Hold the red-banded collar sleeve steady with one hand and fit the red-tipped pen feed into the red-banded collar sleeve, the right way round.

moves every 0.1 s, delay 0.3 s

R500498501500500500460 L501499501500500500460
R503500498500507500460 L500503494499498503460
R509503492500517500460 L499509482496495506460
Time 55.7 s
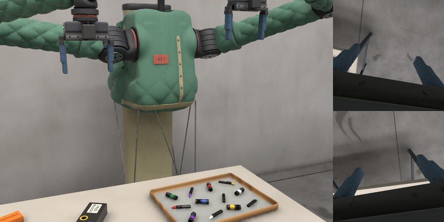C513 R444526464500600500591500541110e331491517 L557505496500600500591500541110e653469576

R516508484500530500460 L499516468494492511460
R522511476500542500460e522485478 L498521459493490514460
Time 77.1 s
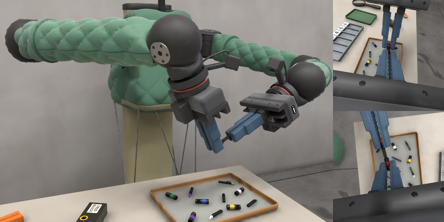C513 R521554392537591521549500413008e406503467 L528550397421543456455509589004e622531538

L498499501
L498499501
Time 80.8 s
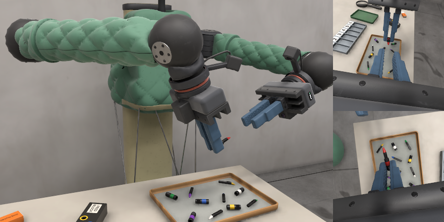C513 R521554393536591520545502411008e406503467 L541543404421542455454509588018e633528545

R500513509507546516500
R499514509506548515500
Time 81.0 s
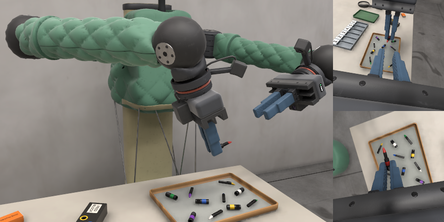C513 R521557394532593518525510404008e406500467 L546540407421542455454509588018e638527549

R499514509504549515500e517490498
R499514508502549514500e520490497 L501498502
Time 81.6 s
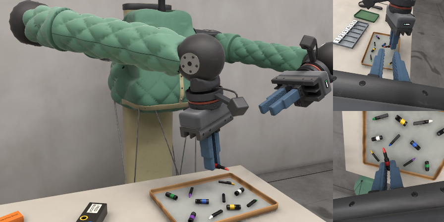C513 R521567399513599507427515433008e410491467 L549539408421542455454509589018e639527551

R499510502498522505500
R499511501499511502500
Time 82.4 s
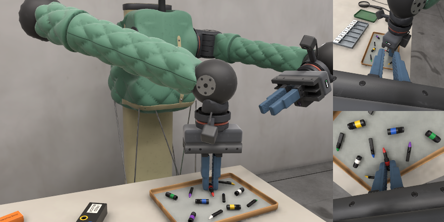C513 R520578399500600500400500497008e416489467 L549539408421542455454509589018e639527550

hold
R500498501500500500510
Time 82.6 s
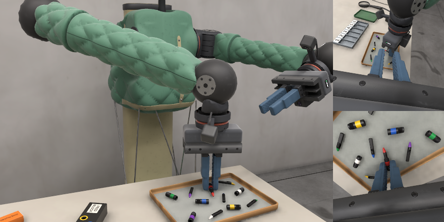C513 R520578400500600500400500497008e416489467 L549539408421542455454509589018e639527551

R500498501500500500508
hold
hold
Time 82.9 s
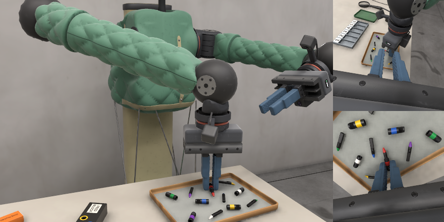C513 R520578400500600500400500497008e416489467 L549539408421542455454509589018e639527551

R500492502
R500482502
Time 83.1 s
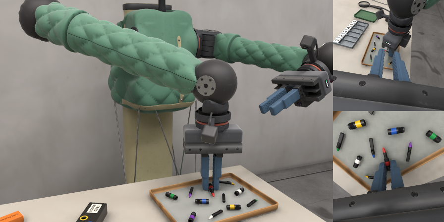C513 R520578400501600500400501497018e416489467 L549539408421542455455509589018e639527550

R500471501
R501463501
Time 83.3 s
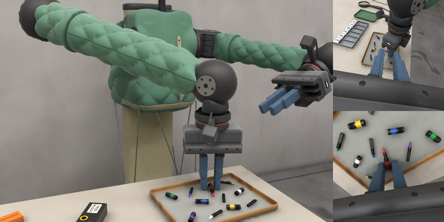C513 R520578400501600500400501497016e416489467 L549539408421542455455509589018e639527550

R500464502
R500469501
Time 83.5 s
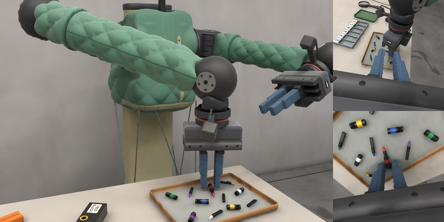C513 R520576400500600500400500497016e416488467 L549539408421542455455509589018e639527550

R500479501
R501489501
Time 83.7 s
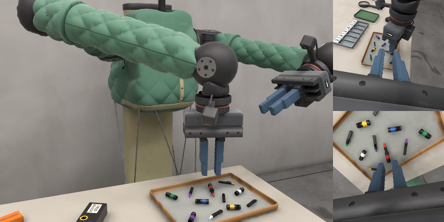C513 R520568400501600500400501497016e415485468 L549539408421542455455509589018e639527551

hold
hold
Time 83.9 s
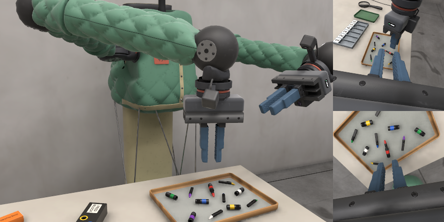C513 R520562400501600500400501497016e414482468 L549539408421542455454509589018e639527551

hold
hold
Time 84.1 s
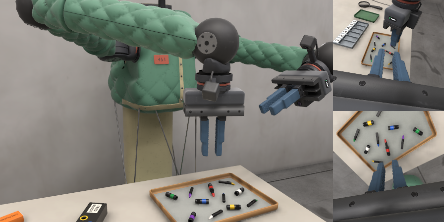C513 R520560400501600500400501497016e414481468 L549539408421542455454509589018e639527550

hold
hold
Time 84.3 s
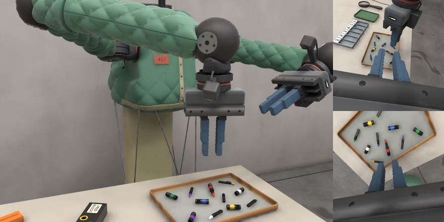C513 R520560400501600500400501497016e414481468 L549539408421542455455509589018e639527550

hold
hold
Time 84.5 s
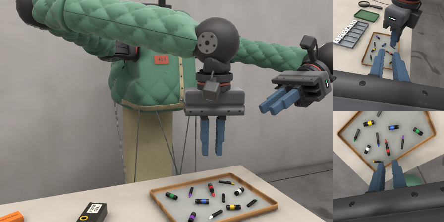C513 R520559400501600500400501497016e414481469 L549539408421542455455509589018e639527550

hold
hold
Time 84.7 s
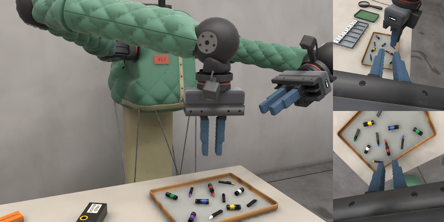C513 R520559400501600500400501497016e414481469 L549539408421542455455509589018e639527550

hold
hold
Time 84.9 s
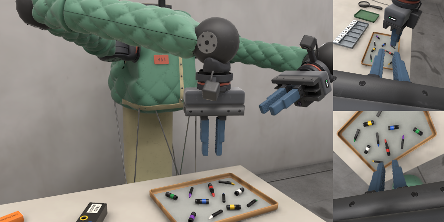C513 R520559400501600500400501497016e414481469 L549539408421542455455509589018e639527550

done
